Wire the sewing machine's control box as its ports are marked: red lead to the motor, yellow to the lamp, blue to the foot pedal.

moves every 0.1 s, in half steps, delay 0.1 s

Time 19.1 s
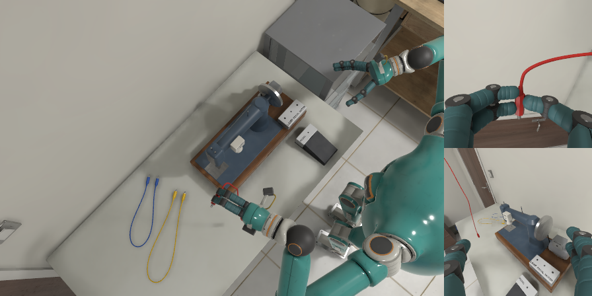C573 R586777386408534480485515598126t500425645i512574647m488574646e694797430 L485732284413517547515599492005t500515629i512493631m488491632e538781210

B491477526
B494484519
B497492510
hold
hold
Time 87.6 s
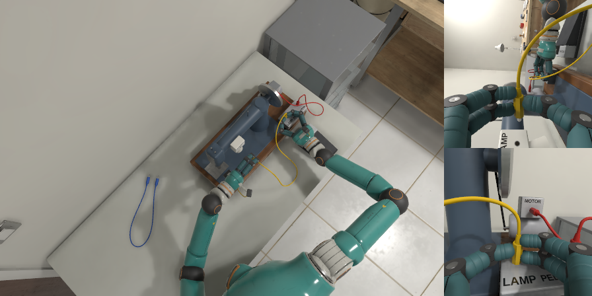C573 R546849389438502578578488562004t500488629i512510630m488509630e629818295 L513822337568506573496600496006t500513629i512491630m488490630e452857234

hold
hold
R501500502
R501502502
hold
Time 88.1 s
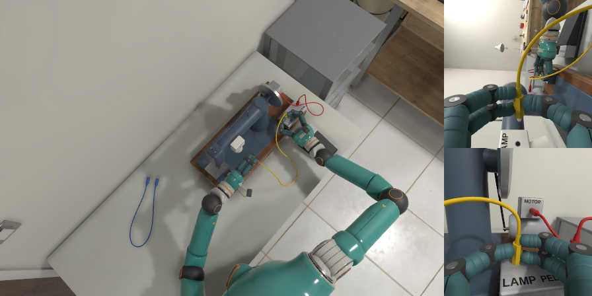C573 R546849389438501578578488562004t500488629i512510630m488509630e629818295 L513821337568506573496600496006t500513629i512491630m488490630e452857234

hold
Rt500514491i500487493m500487493
Rt500513492i500488494m500488494
R501500502t500508495i500494496m500494496
Rt500498499i500504498m500504498
Rt500491502i500511500m500511500
Rt500490500i500512500m500512500
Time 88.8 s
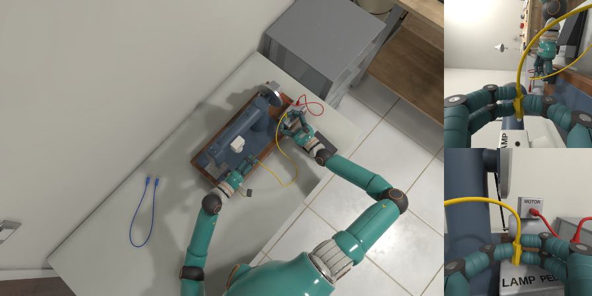C573 R546849389438501578578489562007t500487629i512510630m488510630e629818295 L513822337568506573496600496006t500513629i512491630m488490630e452857234

Rt500491501
Rt500496499i500504500m500504500
Rt500499500
R502500495t500501500 L498500501501500502500
R518500476 L487504515508500507500
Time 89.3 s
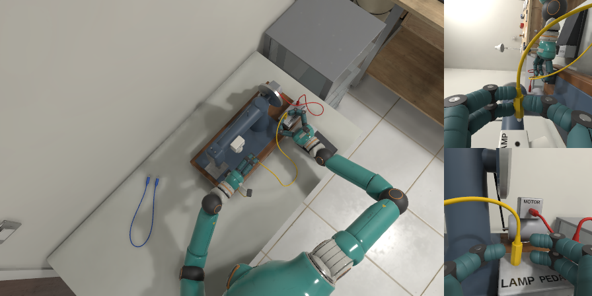C573 R546849390438501578578488562028t500476629i512522630m488522630e629818295 L513822337568506573496600496006t500513629i512491630m488490630e452857234

R531498459502500499500 L473506528512502512500
R522484457509498496500 L471504527
R505470460514494496500 L475502523504500503500
R498476448503494501500 L486502513
R502492437490494507500e521456479
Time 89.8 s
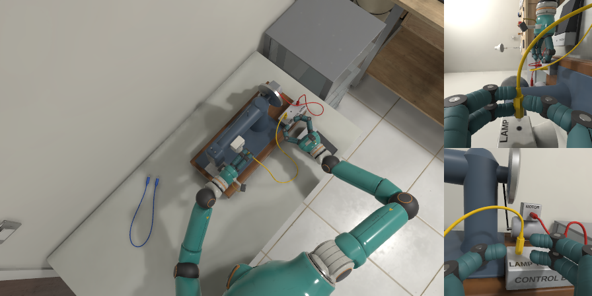C573 R550845380436498577576483562027t500477629i512522630m488522630e634811290 L507822343568505573490600502006t500513629i512491630m488490630e447853237

R526506443485498509500
R550510461486502507500
R557500480496504500500
R548490495508506494500
R529490500509506496500
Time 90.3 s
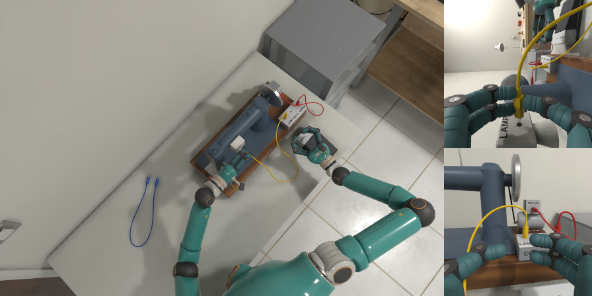C573 R559845368436503577577493564027t500477629i512522630m488522630e640799282 L506822344568505573490599502006t500513629i512491630m488490630e447853237

R512498501504502498500
R501500502
hold
hold
L498500501
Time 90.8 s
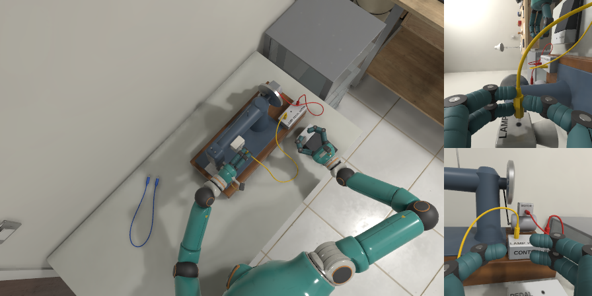C573 R563844368438501578578489562027t500477629i512522630m488522630e641798281 L506822344568505573490599502006t500513629i512491630m488490630e447853237

L495498503
L494498505
L494500505
L492500506
L491500509
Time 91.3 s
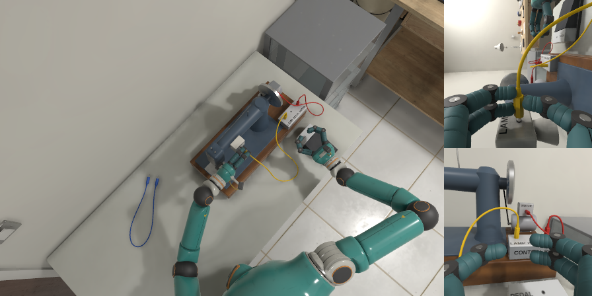C573 R563844368438501578578489562027t500477629i512522630m488522630e641798281 L505822344568505573490599502006t500513629i512491630m488490630e447852238

R500500500
hold
hold
L500500500
L505500496500500500500
L505500497
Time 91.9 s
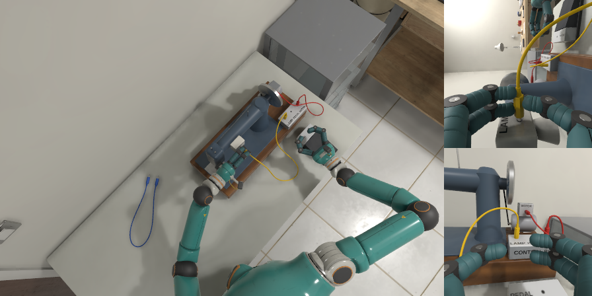C573 R563844368438501578578489562027t500477629i512522630m488522630e641798280 L505822345568505573490599502006t500513629i512491630m488490630e447852238

L504500500500500500500
L499500503
L496500506
L493500508
L489500510
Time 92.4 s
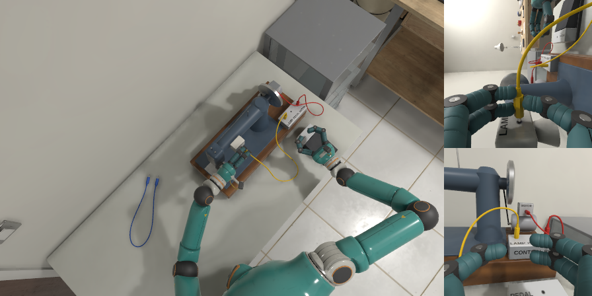C573 R563844368438501578578489562027t500477629i512522630m488522630e641798280 L506822345568505573490599502006t500513629i512491630m488490630e447852238

hold
hold
hold
L498500501
L503500496500500500500
